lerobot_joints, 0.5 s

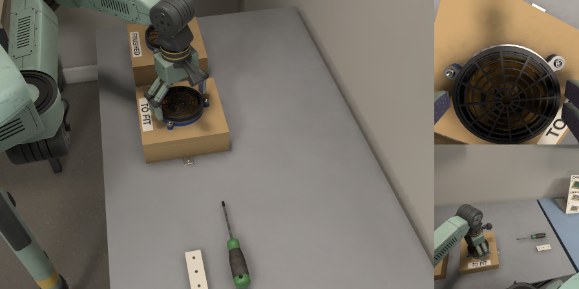R joints -66 105 69 132 64 95 22, 546 -26 93, 0 0 -100, -100 5 0, 117. Torso joints 619. Base. Camera 124 -688 873, 40 50 -77, 78 -63 0
{"j1.pos": -65.9, "j2.pos": 105.1, "j3.pos": 68.7, "j4.pos": 132.4, "j5.pos": 64.4, "j6.pos": 94.7, "j7.pos": 22.4, "grip.pos": 97, "t1.pos": 619.0, "forward.pos": 0.0, "left.pos": 0.0, "turn_left.pos": 0.0}

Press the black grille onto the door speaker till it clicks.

{"j1.pos": -65.9, "j2.pos": 105.7, "j3.pos": 67.6, "j4.pos": 131.7, "j5.pos": 63.2, "j6.pos": 95.4, "j7.pos": 22.7, "grip.pos": 100, "t1.pos": 619.0, "forward.pos": 0.0, "left.pos": 0.1, "turn_left.pos": 0.0}
